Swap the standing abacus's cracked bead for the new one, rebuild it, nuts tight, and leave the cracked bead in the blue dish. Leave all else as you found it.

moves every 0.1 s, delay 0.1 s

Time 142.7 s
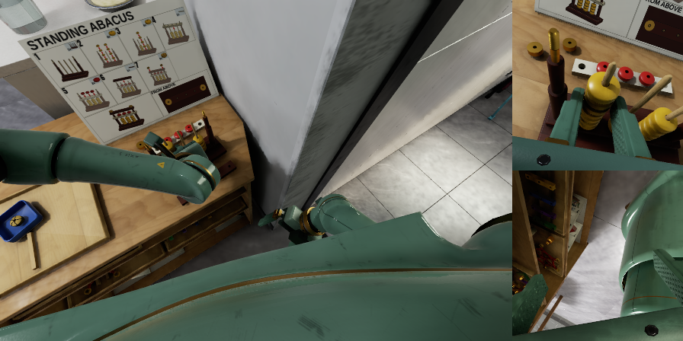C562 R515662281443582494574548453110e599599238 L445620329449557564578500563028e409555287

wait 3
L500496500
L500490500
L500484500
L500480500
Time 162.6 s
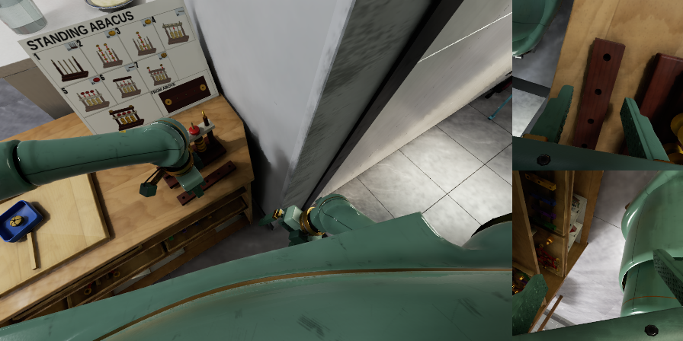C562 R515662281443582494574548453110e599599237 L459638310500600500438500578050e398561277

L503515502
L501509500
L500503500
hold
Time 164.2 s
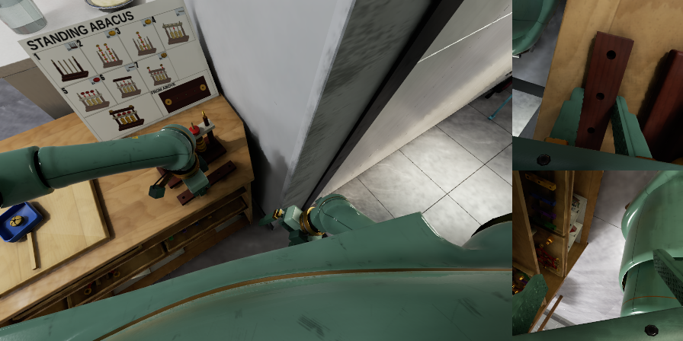C562 R515662281443582494574548453110e599599238 L461643311500600500438500578029e401564277

L501481500
L503473501
L505468502
L508459505
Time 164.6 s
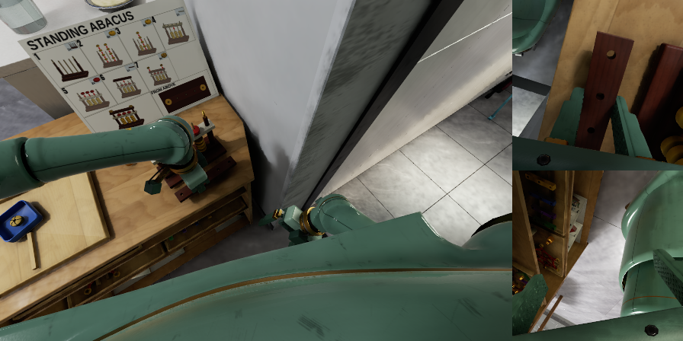C562 R515662281443582494574548453110e599599238 L461635311500600500438500578029e400561278

L509453506
L507451506
L503450506
L494453507
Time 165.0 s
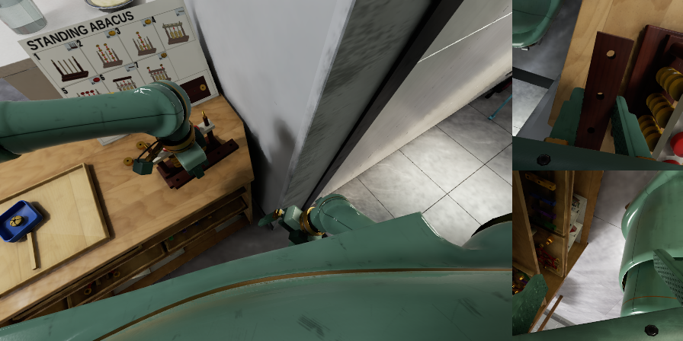C562 R515662281443582494574548453110e599599238 L464616314500600500438500578029e399549283

L486457507
L483467506
L484476505
L490488502
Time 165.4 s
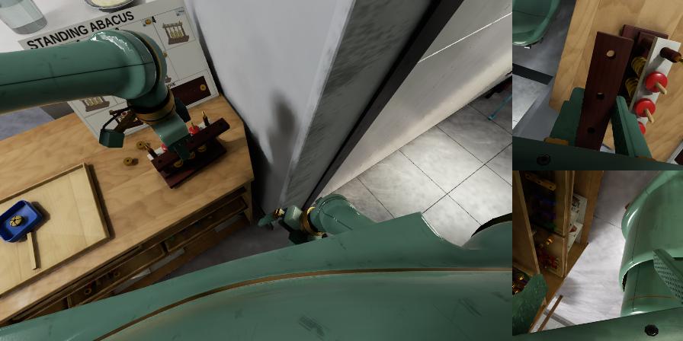C562 R515662281443582494574548453110e599599238 L459600317500600500438500578029e396537283

L496495501
hold
hold
L497500503
L494500507
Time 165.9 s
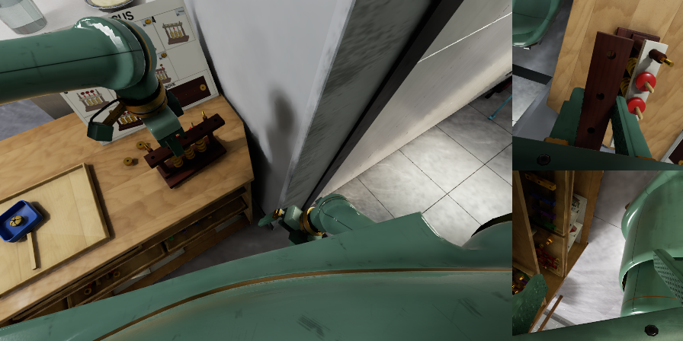C562 R515662281443582494574548453110e599599237 L457598317500600500438500578029e394535281

L491500511
L489501514501499500500
L487501517
L486500518
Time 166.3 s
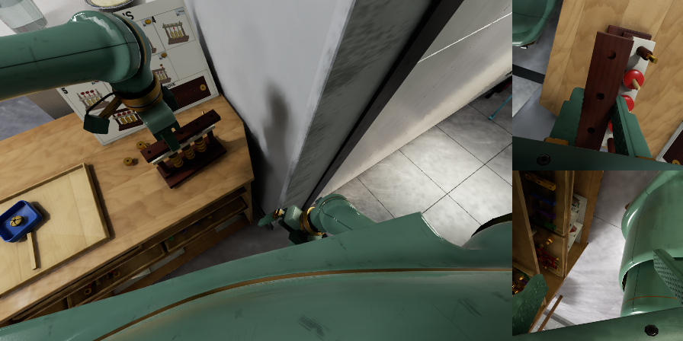C562 R515662281443582494574548453110e599599237 L454598321500600500438500578029e394536281

L487500516
L489501514
L492501510
L495502506
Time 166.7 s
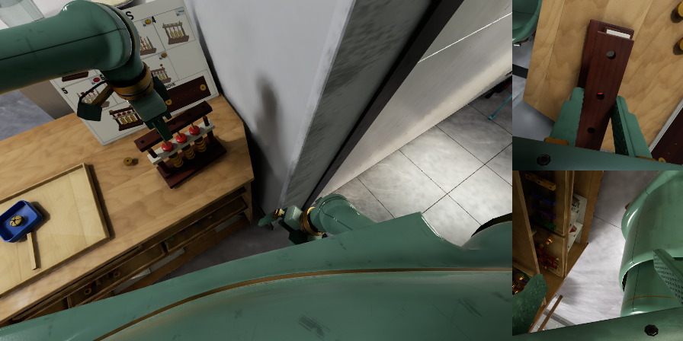C562 R515662281443582494574548453110e599599237 L448598328500600500437500578029e394537281

L497504503
L499506501
L500507500
L500506500
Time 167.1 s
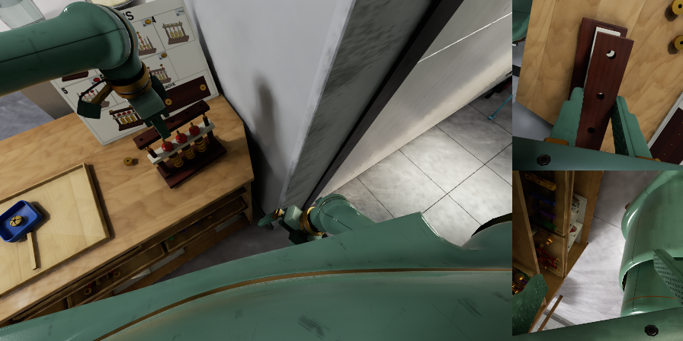C562 R515662281443582494574548453110e599599238 L447600330500600500437500578029e394538281

L500503499
hold
hold
hold
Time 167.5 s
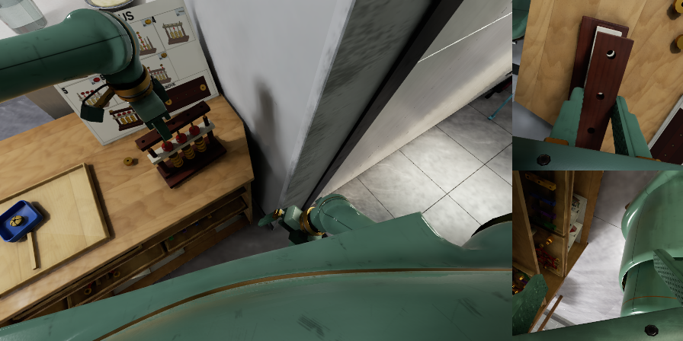C562 R515662281443582494574548453110e599599238 L447602330501600501437500578029e394539280

L500500499
L500498499
L499498499
L499499499
L499501499
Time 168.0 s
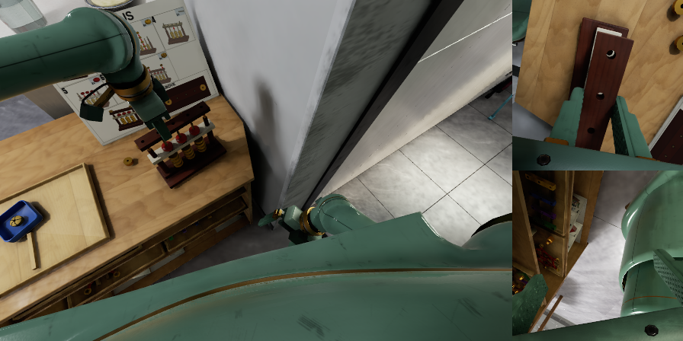C562 R515662281443582494574548453110e599599237 L447601330500600500437500578029e394539281

L499502500
hold
L500501500
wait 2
L500505500
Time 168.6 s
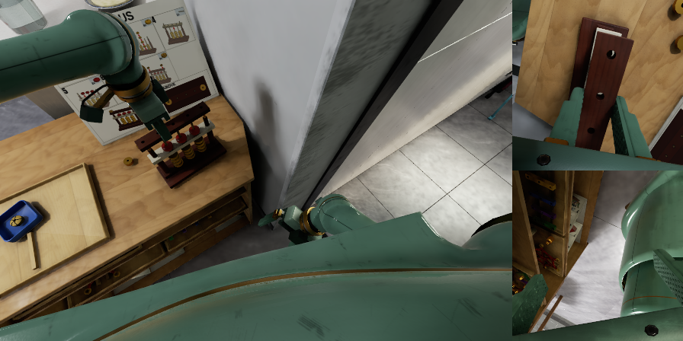C562 R515662281443582494574548453110e599599238 L447602330501600501438500578029e393539280

L500509500
L500510500
L499508500
L499507500
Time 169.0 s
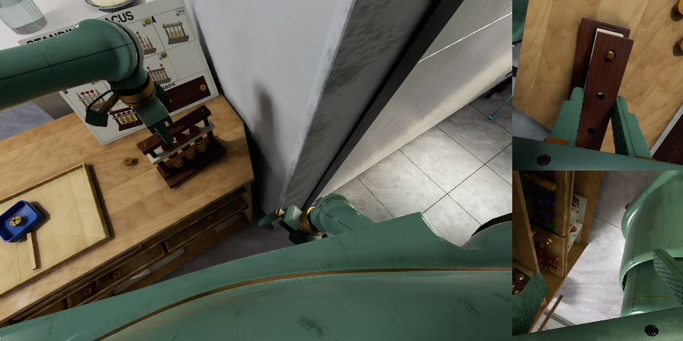C562 R515662281443582494574548453110e599599238 L447605330500600500437500578029e394541281

L499508499
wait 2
L499503500
L499501499
L499499499
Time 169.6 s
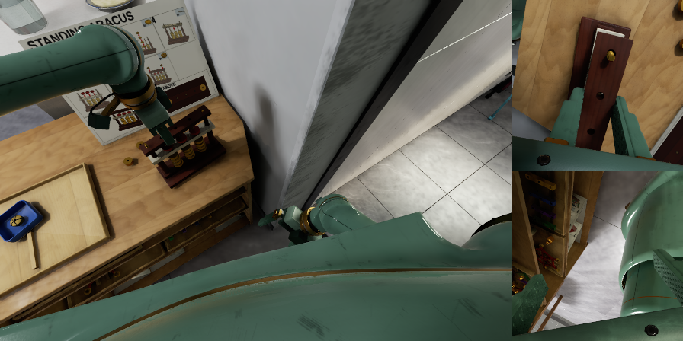C562 R515662281443582494574548453110e599599238 L447606330501600501437500578029e394542280

L498498499
L498499499
L498501499
L499504499
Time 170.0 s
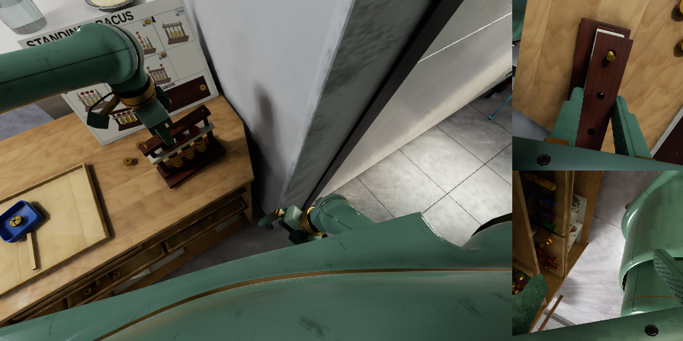C562 R515662281443582494574548453110e599599237 L447606330500600500437500578029e394542280

L498505499
hold
hold
L498502499
L498500499
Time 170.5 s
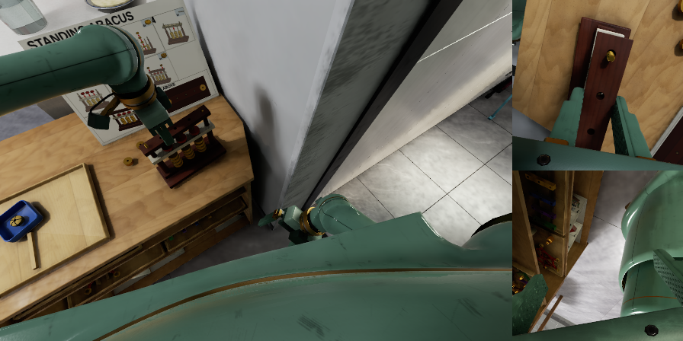C562 R515662281443582494574548453110e599599238 L447606330501600501437500578029e394542280

L499499499
L499498500
L500499500
L500501501
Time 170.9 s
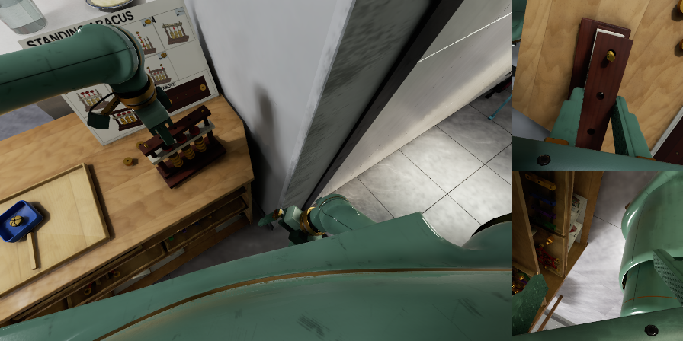C562 R515662281443582494574548453110e599599237 L447606330500600500437500578029e394542280

L501503500
L500505500
hold
hold
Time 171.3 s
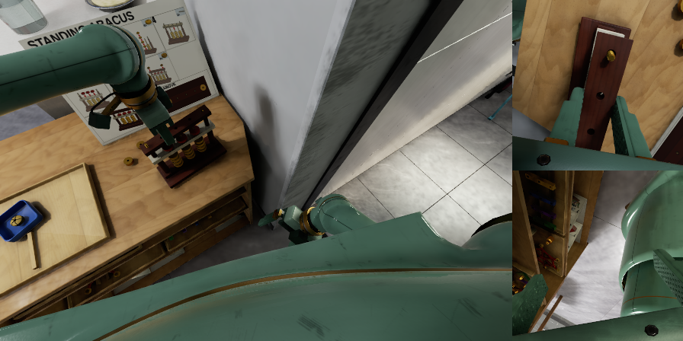C562 R515662281443582494574548453110e599599238 L447606330501600501437500578029e394542281

hold
L500502500
L500500500
L500499500
L500498499
L500499499
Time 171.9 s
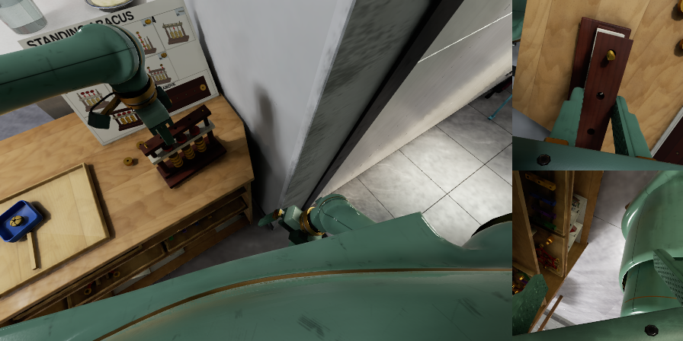C562 R515662281443582494574548453110e599599238 L447606330500600500437500578029e394542280

L500501499
L500504499
L500504499
L500504499
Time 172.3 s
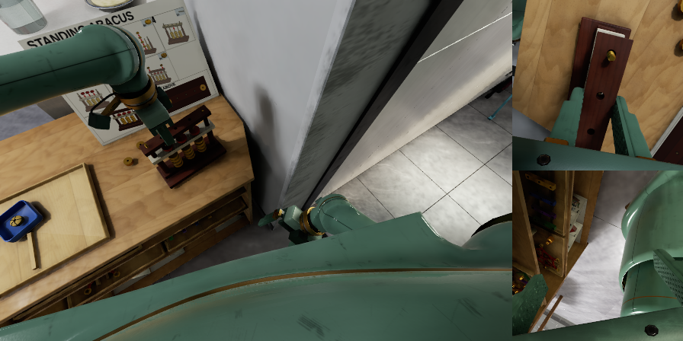C562 R515662281443582494574548453110e599599238 L447606330500600501437500578029e394542281

hold
hold
L500502499
L500499499
L499497500
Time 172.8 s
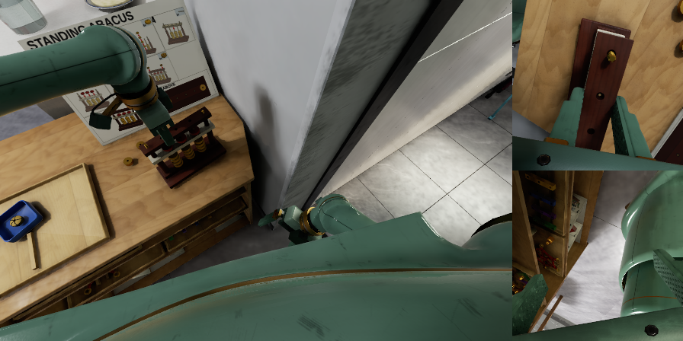C562 R515662281443582494574548453110e599599237 L447607330499600500437500578029e394542281

L499496500
L499498501
L499501501
L499504501
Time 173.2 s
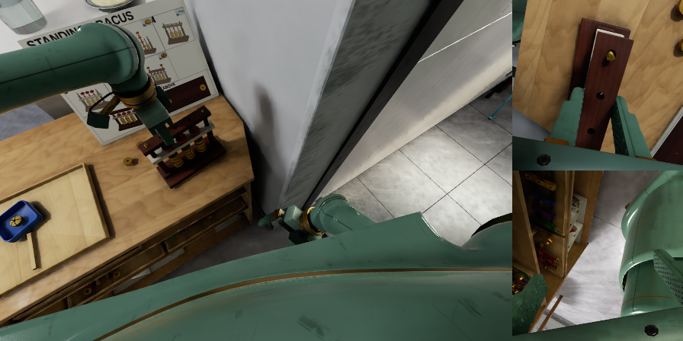C562 R515662281443582494574548453110e599599238 L447606330500600500437500578029e394542280

L499504500
L499503500
hold
hold
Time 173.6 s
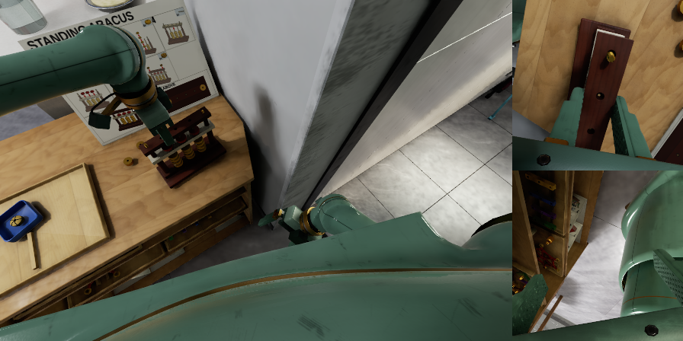C562 R515662281443582494574548453110e599599238 L447607330500600500437500578029e394542281

L499503501500500500521
hold
hold
hold
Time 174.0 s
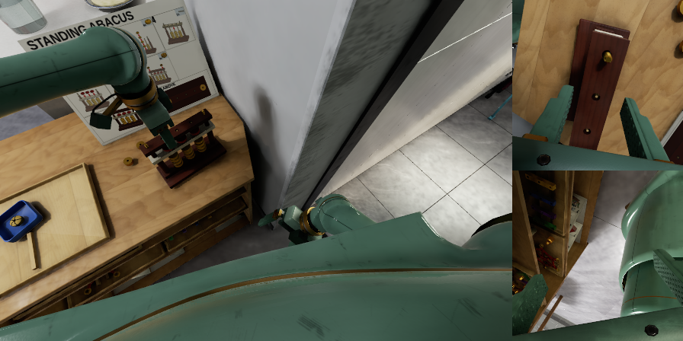C562 R515662281443582494574548453110e599599237 L446608330500600499437500578050e395543281

hold
hold
hold
L506490504
L511481508501499500500
